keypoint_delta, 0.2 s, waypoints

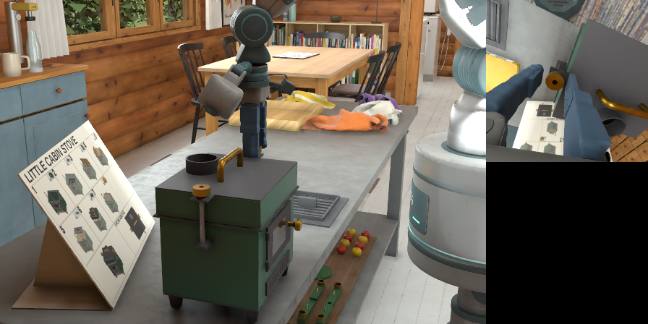R 17 335 1191, 0 100 1, -29 1 -96, 41. Base. Camera 590, 0 29 96, 100 0 0

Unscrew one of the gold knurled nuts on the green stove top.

R494500506525499482470499517 B500500500
